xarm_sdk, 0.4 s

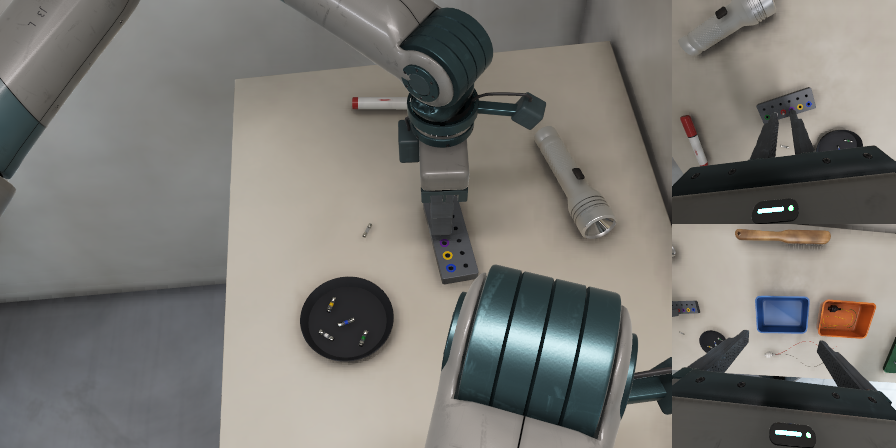R 601 50 1092, 0 0 -100, 0 -100 0, 128. L 578 427 902, 0 0 -100, 0 -100 0, 22. Camera 550 -92 1681, -10 55 -83, 99 3 -10
right.set_servo_cartesian([600.9, 50.2, 1092.1, 179.9, 0.1, -0.1])
right.set_gripper_position(850)
left.set_servo_cartesian([578.2, 427.4, 902.4, -179.9, 0.0, 0.1])
left.set_gripper_position(146)

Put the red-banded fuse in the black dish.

right.set_servo_cartesian([600.9, 50.2, 1092.0, 179.9, 0.0, -0.1])
left.set_servo_cartesian([578.3, 428.9, 893.2, -179.9, 0.0, 0.1])
